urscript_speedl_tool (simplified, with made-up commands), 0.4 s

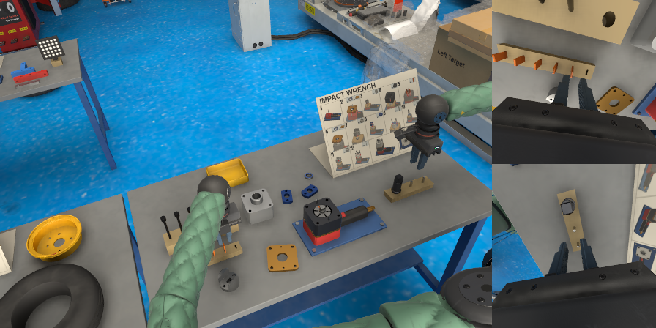R 479 901 951, 0 100 0, -35 0 94, 24. L -153 953 726, 0 100 0, 94 0 35, 18. Camera 1035, -6 67 74, 100 9 0

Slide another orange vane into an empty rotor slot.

right: speedl(in_tool([0.000, 0.000, 0.000, 0.00, 0.00, 0.00]), a=5)
right: rq_move(200)
left: speedl(in_tool([0.000, -0.008, 0.002, 0.00, 0.00, 0.00]), a=5)
left: rq_move(212)
